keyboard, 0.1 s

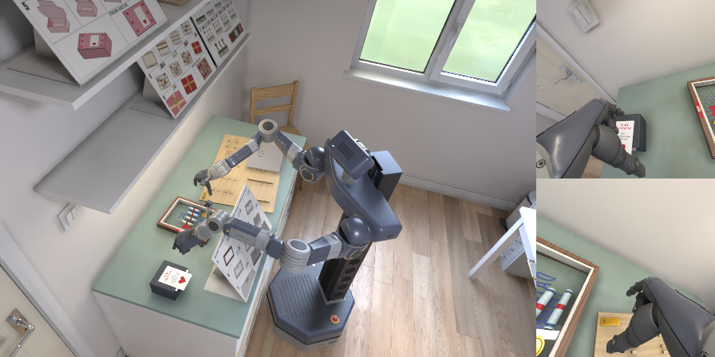R -209 1356 1254, -1 100 1, -82 -1 57, 59, tips 15 -4 125, 15 96 126, 7 43 74, -10 40 66, -22 39 59. L -207 1220 810, -4 99 13, 98 2 17, 64, tips 15 7 125, 15 -101 125, 6 -44 74, -9 -40 66, -21 -40 60. Base. Camera 1422, 7 70 71, 100 -9 0

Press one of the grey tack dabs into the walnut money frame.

R> d5 w16 e2 x4 thumb 0 -1 -1 index 0 1 -1 middle 0 0 2 ring -1 0 2 little -1 0 2 L> x1
